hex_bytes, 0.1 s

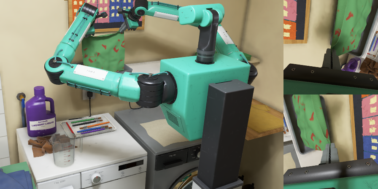R -94 388 1911, -49 70 52, -34 -70 62, 2. L -280 404 1812, -19 69 70, 33 71 -61, 2. Base. Camera 991, 2 38 93, 100 -5 0

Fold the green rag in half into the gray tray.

7FF802810800800800F677FB7FC813800800800FFF800800800
